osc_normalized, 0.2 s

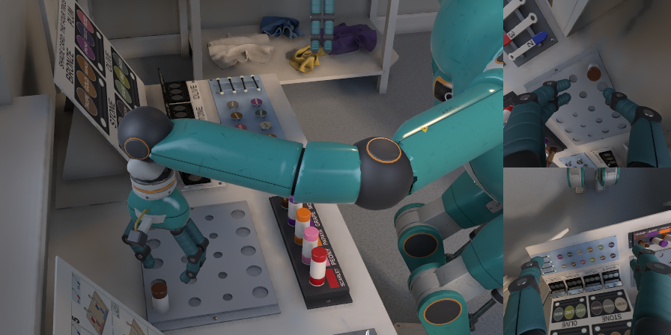R 385 -49 256, 0 0 -100, 0 100 0, 126, tips 0 -75 146, 12 74 147, -12 74 147. L 635 398 83, -5 0 -100, 94 -33 -5, 47, tips 0 32 145, 12 -32 147, -12 -32 146. Camera 517 1133 816, -1 -80 -60, -100 1 0

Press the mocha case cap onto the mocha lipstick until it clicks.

[0.000, 0.000, 0.000, 0.000, 0.000, 0.000, -1.00, 0.000, 0.000, 0.000, 0.000, 0.000, 0.000, 0.000, 0.000, 0.000, 0.072, 0.065, -0.045, 0.000, 0.000, 0.000, 0.24, 0.000, 0.000, 0.000, 0.000, 0.000, 0.000, 0.000, 0.000, 0.000]
